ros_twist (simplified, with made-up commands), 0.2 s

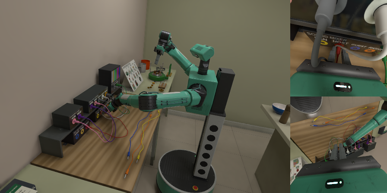R 410 92 452, 15 34 -93, 0 94 35, 5. L 749 296 49, 71 0 -70, 2 -100 1, 20. Base. Camera 163 1436 785, 20 -89 -42, -96 -26 8

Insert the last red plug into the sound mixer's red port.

right_twist: {linear: {x: 0.000, y: 0.000, z: 0.000}, angular: {x: 0.00, y: 0.00, z: 0.00}}
right_gripper: {position: 0.008}
left_twist: {linear: {x: 0.000, y: 0.000, z: 0.000}, angular: {x: 0.00, y: 0.00, z: 0.00}}
left_gripper: {position: 0.029}
cmd_vel: {linear: {x: 0.000, y: 0.000}, angular: {z: 0.00}}
